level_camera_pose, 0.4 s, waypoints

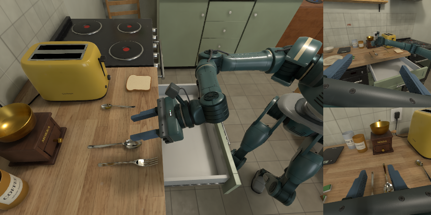R -61 387 241, -93 38 -5, -8 -7 99, 48. L 519 250 111, -96 9 27, 29 25 92, 110. Camera 697, 2 78 63, 100 -2 0
R485597310407538495492493599048 L630562278404509527529525592110

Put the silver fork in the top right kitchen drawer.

R480610303421561505500493600042
